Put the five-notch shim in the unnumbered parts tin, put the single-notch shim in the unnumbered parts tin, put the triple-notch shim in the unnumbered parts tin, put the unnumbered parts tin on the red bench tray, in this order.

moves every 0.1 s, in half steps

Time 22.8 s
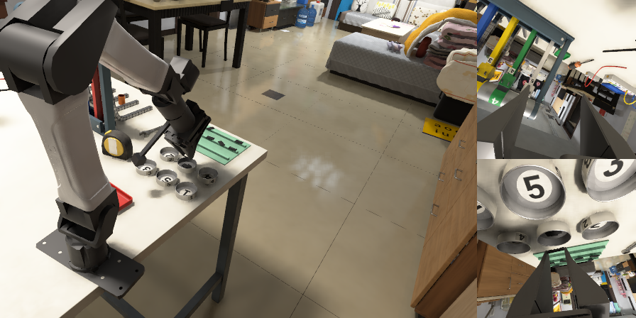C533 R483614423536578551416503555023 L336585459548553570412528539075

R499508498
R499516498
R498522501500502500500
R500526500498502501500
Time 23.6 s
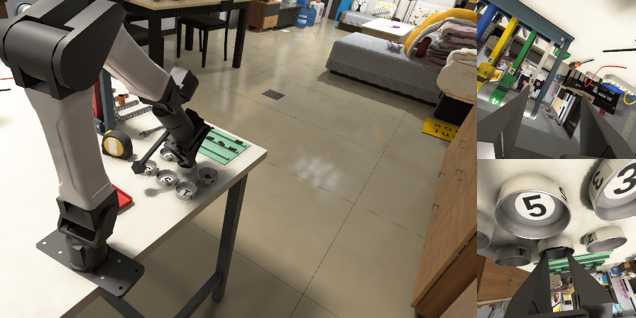C533 R483620423536579550417503555027 L336585459548553570412528539075

hold
hold
hold
R497494499
R498482501
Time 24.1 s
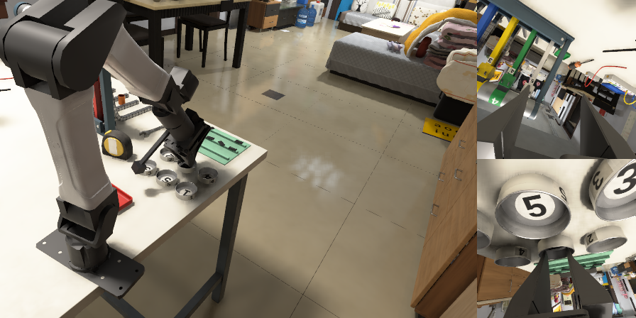C533 R483620423536579550417503555027 L336585459548553570412528539075

R500470500502500499500
R502460504505498497533
R500460504508496494500
R499468507508496494500
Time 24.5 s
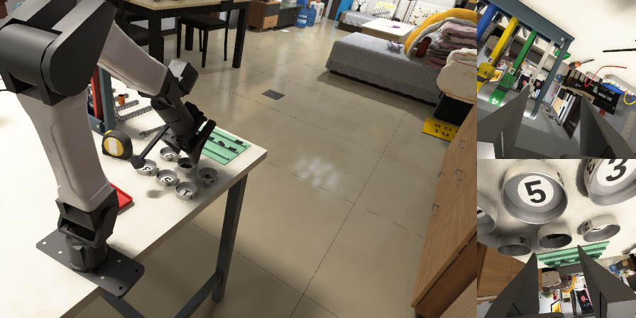C533 R483614423536577553416503554060 L336585459548553570412528539075

hold
hold
hold
R501506502
R500518500
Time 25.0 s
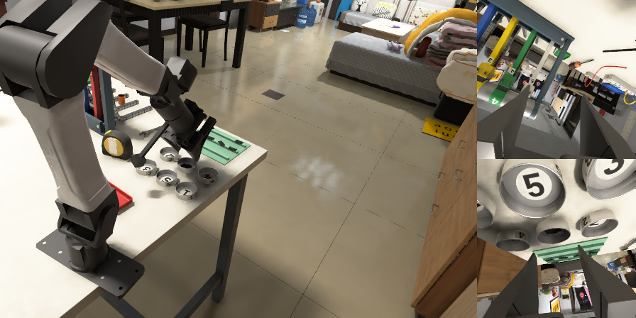C533 R483613423537576554416503554060 L336585459548553570412528539075

R498530501500498500500
R499538498
R497540499496498502500
R496534497
